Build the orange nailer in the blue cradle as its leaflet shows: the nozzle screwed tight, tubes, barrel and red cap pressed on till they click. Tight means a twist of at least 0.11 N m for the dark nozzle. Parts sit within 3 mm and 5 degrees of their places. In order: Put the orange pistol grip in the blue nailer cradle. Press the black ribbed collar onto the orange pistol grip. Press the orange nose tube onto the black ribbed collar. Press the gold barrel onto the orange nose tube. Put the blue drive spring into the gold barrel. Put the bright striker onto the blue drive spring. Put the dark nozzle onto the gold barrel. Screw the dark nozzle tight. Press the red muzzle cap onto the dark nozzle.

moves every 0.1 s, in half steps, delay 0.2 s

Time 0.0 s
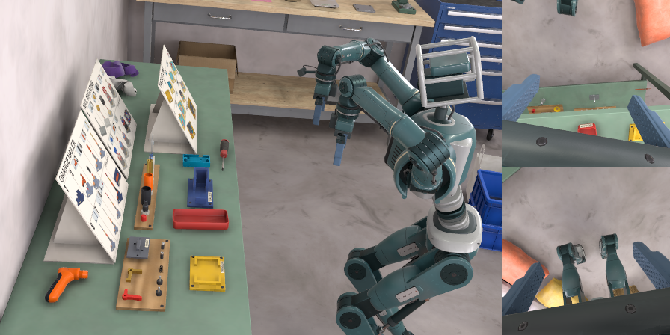C528 R582724770500600500524500597110e626682829 L589715683500600500476500403110e633675624

hold
R500496500 L500496500
R500484500e500484500 L500484500e500484500
R500470500e500468500 L500470500e500468500
R500458500e500458500 L500458500e500458500
R500448500e501456498 L500450500e501454503
R500448500e501456498 L500448500e501454503
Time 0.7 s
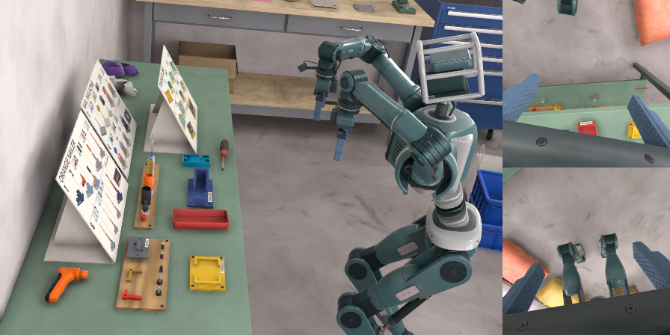C528 R582718770500600500524500597110e626676829 L589709683500600500476500403110e633670624

R500456500e500458500 L500456500e500458500
R500458500e500458500 L500458500e500458500
R500460500e500458500 L500460500e500458500
R500460500e500458500 L500458500e500458500
R500460500e500458500 L500460500e500460500
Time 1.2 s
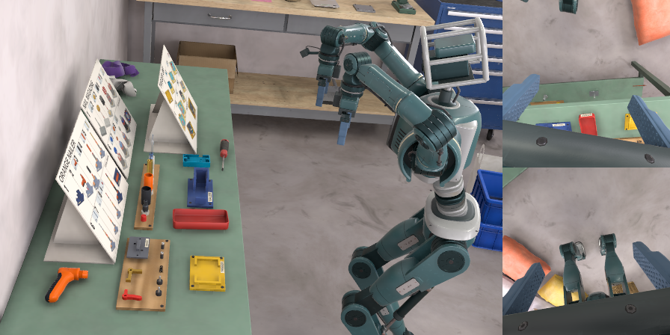C528 R581705770500600500524500597110e627664829 L589696683500600500476500403110e633657625

R500460500e500460500 L500462500e500460500
R500462500e500460500 L500464500e500460500
R500470500e499462502 L500468500e499464497
R500482500e498474503 L500480500e498474496
hold
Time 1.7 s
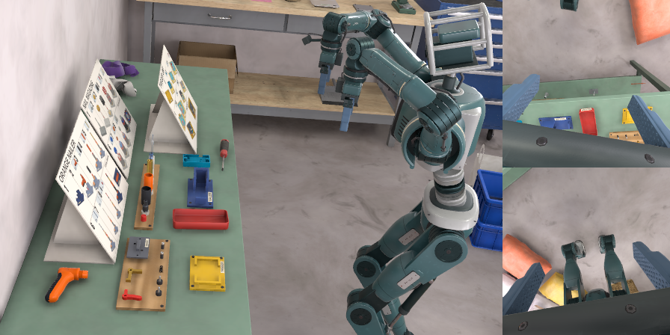C528 R582695770500600500524500597110e627653829 L589686683500600500476500403110e633647625

hold
R500500500
hold
hold
L500500500
B501503498
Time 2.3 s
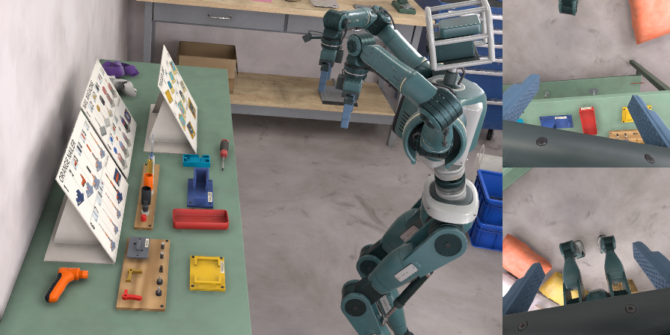C528 R582694770500600500524500597110e626652829 L589685683500600500476500403110e632645624

B503506496
B505510494
B507513493
B508516491
B509519489
B511522487
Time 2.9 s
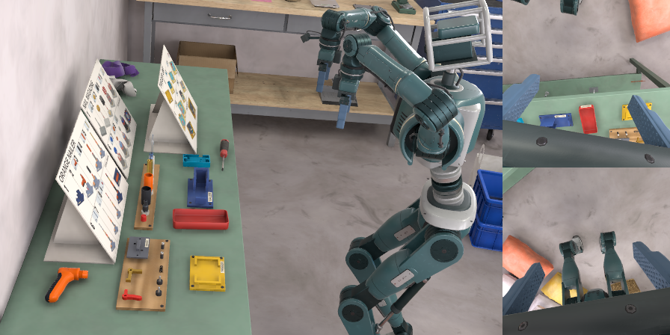C528 R579694768500600500526500597110e624652826 L585685681500600500475500403110e626645621

B513524485
B514526484
B514529483
B515531482
B517533480
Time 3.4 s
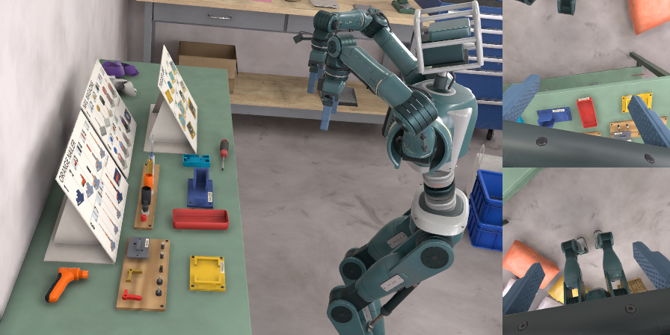C528 R571694763500600500531500595110e620652817 L572685676500600500469500405110e609645612

B518535479
B519536478
B519537478
B519538477
B520538477
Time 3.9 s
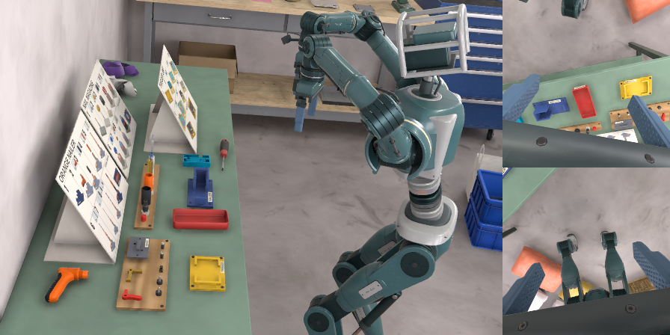C528 R560694755500600500538500592110e612652806 L554685668500600500462500407110e586645602

B520539477
B520539477
B520538477
B520538477
B519537478
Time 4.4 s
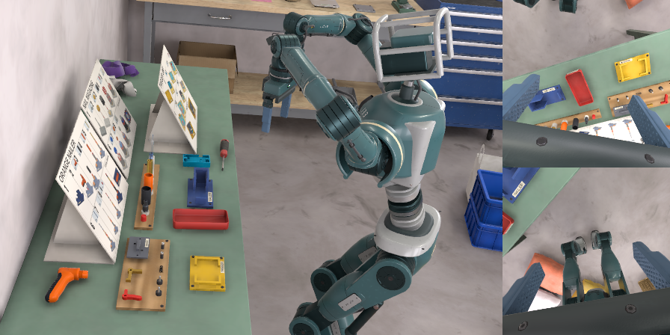C528 R546694748500600500546500589110e603652794 L533685662500600500454500411110e559645594

B518536478
B518535479
B517534480
B516532481
B515529482
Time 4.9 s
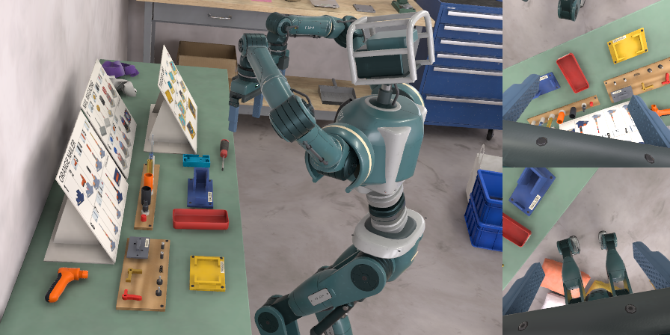C528 R533694743500600500554500584110e593652783 L513685658500600500447500415110e533645587

B514527484
B513525485
B511522487
B510519488
B508517490
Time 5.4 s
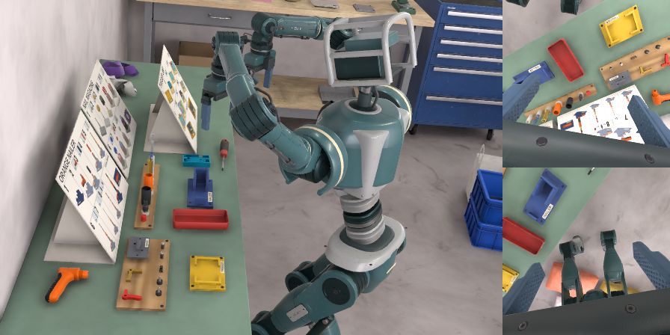C528 R523694739500600500559500581110e586652776 L497685656500600500442500419110e514645584

B507514492
B505511494
B504507496
B502504498
hold
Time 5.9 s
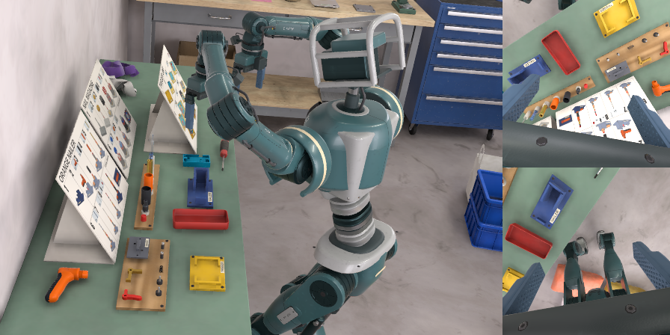C528 R517694737500600500561500579110e582652773 L489685655500600500439500421110e504645583

hold
hold
hold
hold
L489512491502492501460
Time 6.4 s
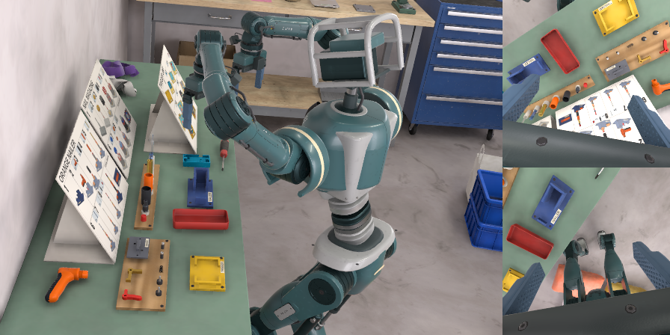C528 R517694737500600500561500579110e582652773 L489685655500600500439500421110e504645583

L475524480502482501460
L462536470504472500460
L455544463506466501460
L450548460505464503467
L448550458505464503500
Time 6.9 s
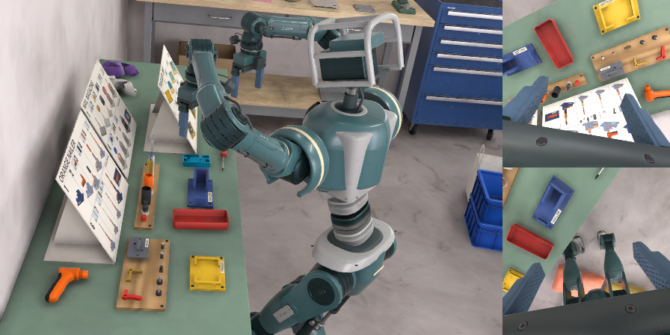C528 R517694737500600500562500579110e582652773 L481692649499600504455503411082e502654577

L450550460505462503500
L450550460503462502500
L449548457503462502500
L447548456505462503500
L449550457505464503500
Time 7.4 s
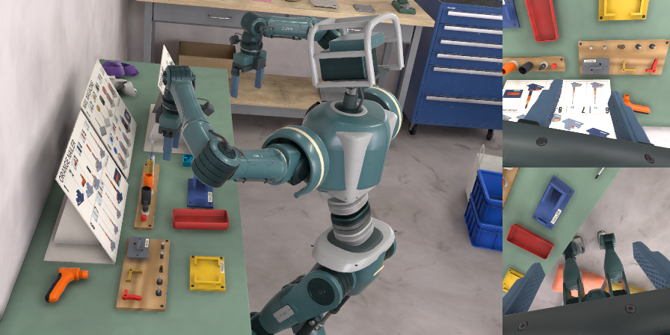C528 R517694737500600500561500579110e582652773 L467706638496600507488507401058e500673569

L450552460503464502500
L450552460503464502500e482630515
L450550460503462502500e500594507
L450550455503462502500e513560498
L450550455502462504500e520538491
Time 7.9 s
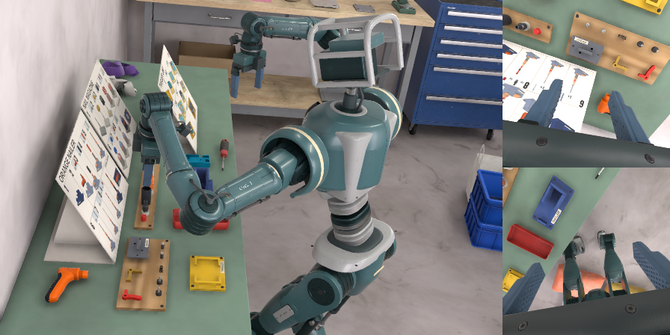C528 R517694737500600500562500579110e582652773 L453719628491599510522512403058e495704569

L449550457502462504500e523524486
L449548457505462503500e519514488
L449548457505464503500e518516490
L449548457505464503500
L448548458505464503500
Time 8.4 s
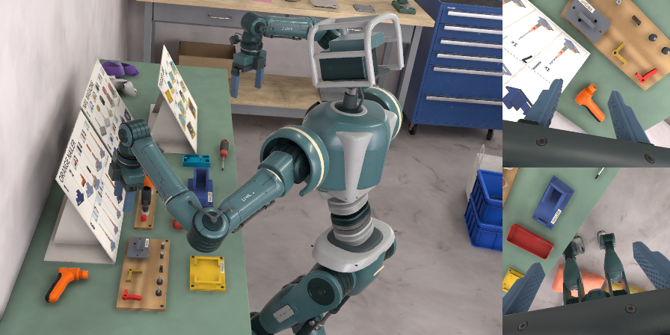C528 R517694737500600500561500579110e582652773 L440733616485598511554517418058e500711567

L448550458505462503500
L449550457504462505500
L449548457502464504500
L451548458505464503500
L448546458505462503500
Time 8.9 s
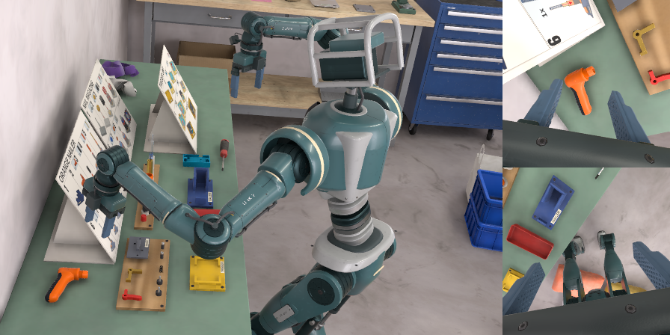C528 R517694737500600500561500579110e582652773 L426746604479597509578522442058e501714567

L448548458505462503500
L448546458504464505500
L451548458505464503500e485508517
L453546462505466503500
L466546475503476502500
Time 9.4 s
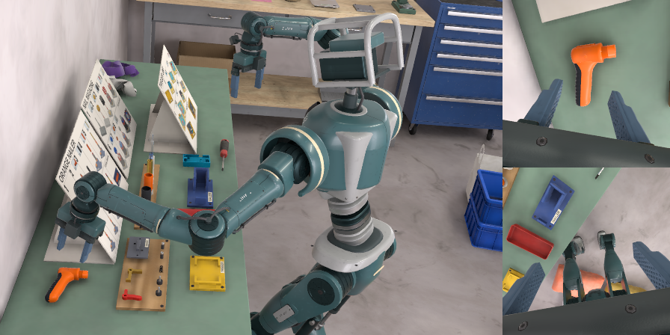C528 R517694737500600500562500579110e582652773 L412760593475597506593526473058e498714570

L482540487501488503500
L491524495
hold
hold
hold
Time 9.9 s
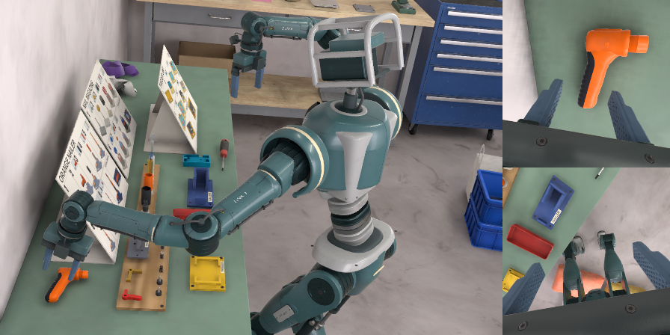C528 R517694737500600500562500579110e582652773 L407768589473596504595527485058e496717573

L500500500500498500500
L501502498500500500491
L497516489
L493532481500504500500
L495546485
L497550493500502500500
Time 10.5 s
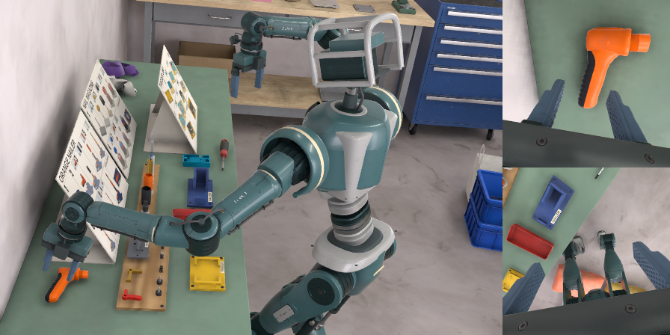C528 R517694737500600500561500579110e582652773 L407769588473596504595527485049e496718573

L499542497500502500500
L500532500
L500518500
hold
L500504500500500500460
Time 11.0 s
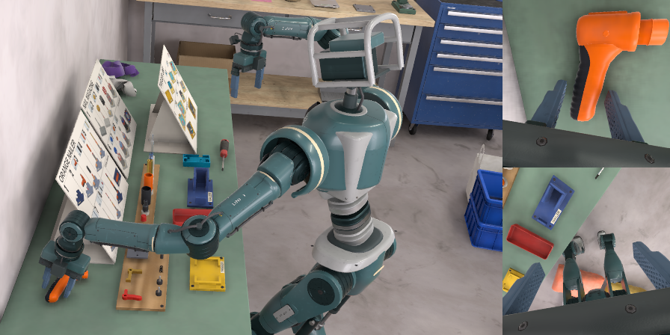C528 R517694737500600500561500579110e582652773 L406781586473596505595527483049e495722576

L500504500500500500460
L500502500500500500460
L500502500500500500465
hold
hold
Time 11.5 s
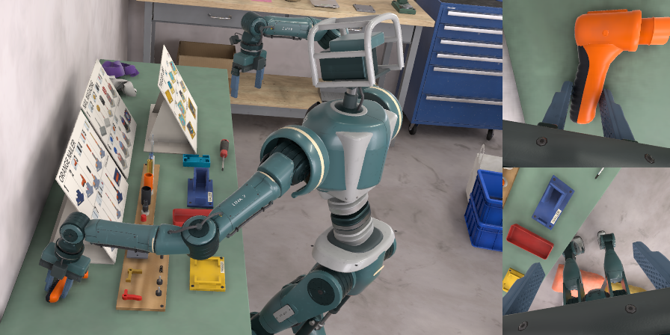C528 R517694737500600500561500579110e582652773 L406781586473596505595527483034e495722576

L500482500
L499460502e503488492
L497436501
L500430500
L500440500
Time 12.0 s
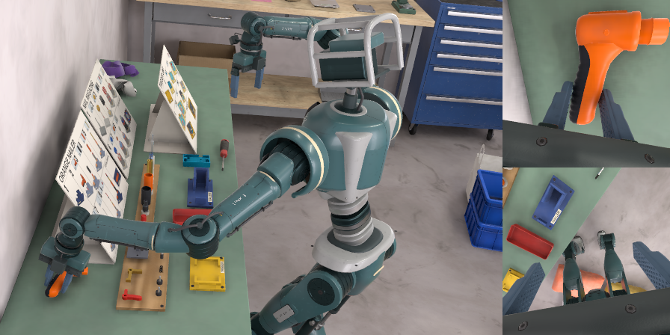C528 R517694737500600500562500579110e582652773 L406773586473596505595527482035e495720575

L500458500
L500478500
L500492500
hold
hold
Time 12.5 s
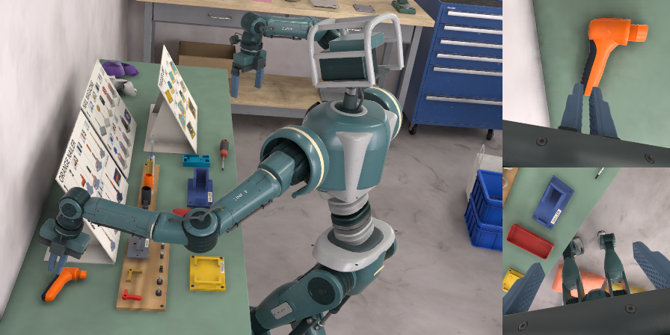C528 R517694737500600500561500579110e582652773 L406764586473596505595527482001e495715573

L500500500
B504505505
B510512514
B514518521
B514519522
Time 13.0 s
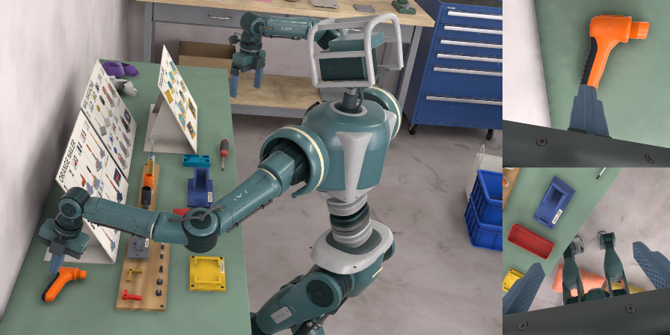C528 R513694736499600500560501580110e577652772 L405763582473596504595527484000e494715570

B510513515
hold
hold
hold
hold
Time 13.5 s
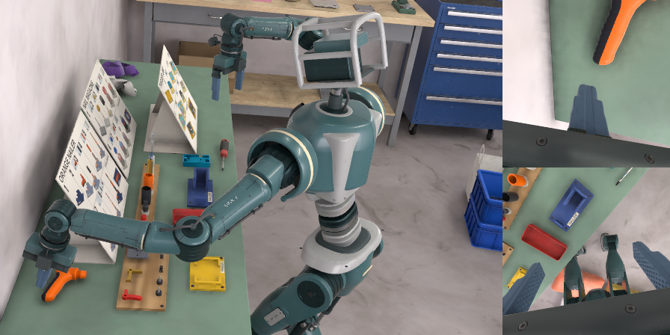C528 R503694730500600500556500583110e565652769 L402763572473596503596527488000e491715564

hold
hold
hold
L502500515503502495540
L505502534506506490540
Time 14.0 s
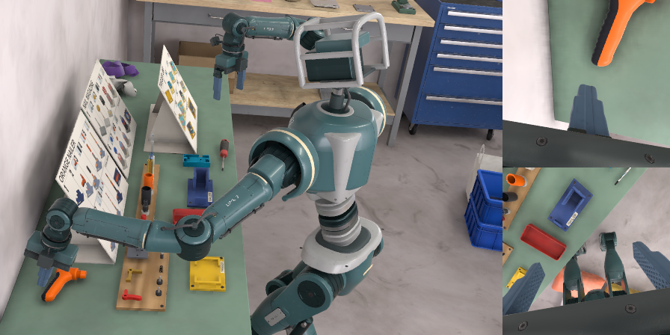C528 R503694730500600500557500583110e566652770 L402763572473596503596527488000e491715564

L508502552511510483540
L512502564514512478540
L512502568514512478537
L512504564513510480500
L510514544509508485500
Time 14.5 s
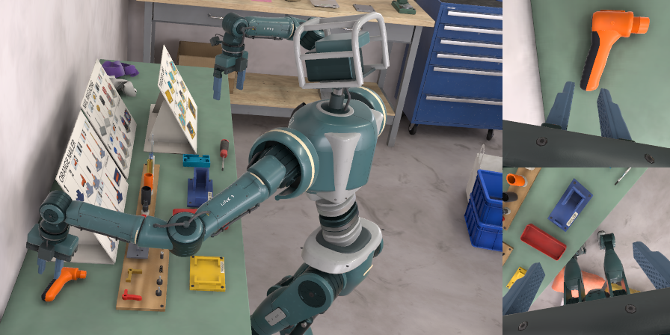C528 R503694730500600500557500583110e566652770 L404764584487598513597515483035e486717570

L505524522505504491500
L502518508
hold
L500500500
hold
